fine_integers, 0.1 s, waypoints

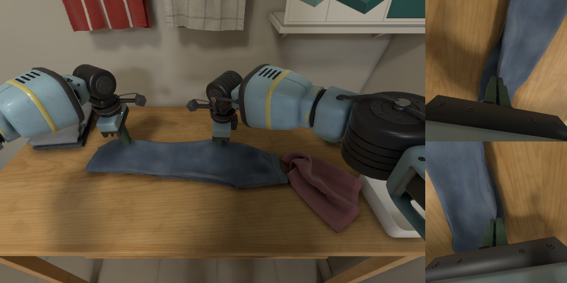R 648 -19 68, 17 6 -98, 99 -2 17, 3. L 644 271 77, 5 -5 -100, -100 -7 -5, 3. Base. Head 0 45. Camera 192 0 521, 71 0 -71, 0 -100 0
64812,-1883,6846,21738,21480,2463,272,64359,27057,7676,-22943,21390,-1119,268,0,0,0,-9,7838

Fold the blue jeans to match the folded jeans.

65559,-1873,4651,21750,21502,2422,6,65030,26968,4939,-22971,21411,-1072,75,1,34,1,-9,7699
